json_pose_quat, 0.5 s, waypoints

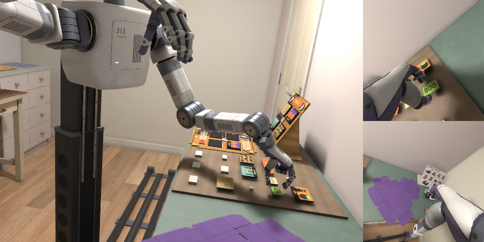R 479 -260 479, 0 0 -100, 100 0 0, 96, tips 15 -12 123, 21 106 124, 4 106 125, -13 107 122, -28 104 102. L 635 250 54, -1 0 -100, -89 -45 0, 40, tips 15 -19 124, 23 -74 125, 6 -75 125, -10 -40 66, -22 -39 60. Base. Camera 884 -794 517, -52 81 -26, 82 56 10
{"right": {"position": [0.479, -0.260, 0.479], "rotation": [0.000, -0.708, -0.707, 0.000], "gripper": 0.096, "thumb": [0.015, -0.012, 0.123], "index": [0.021, 0.106, 0.124], "middle": [0.004, 0.106, 0.125], "ring": [-0.013, 0.107, 0.122], "little": [-0.028, 0.104, 0.102]}, "left": {"position": [0.635, 0.250, 0.054], "rotation": [0.001, 0.853, -0.522, -0.004], "gripper": 0.040, "thumb": [0.015, -0.019, 0.124], "index": [0.023, -0.074, 0.125], "middle": [0.006, -0.075, 0.125], "ring": [-0.010, -0.040, 0.066], "little": [-0.022, -0.039, 0.060]}, "base": [0.000, 0.000, 0.000]}

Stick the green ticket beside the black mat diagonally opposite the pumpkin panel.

{"right": {"position": [0.478, -0.261, 0.478], "rotation": [0.001, -0.708, -0.707, -0.001]}, "left": {"position": [0.637, 0.246, 0.047], "rotation": [0.001, 0.853, -0.522, -0.001], "ring": [-0.009, -0.040, 0.066], "little": [-0.021, -0.039, 0.060]}}
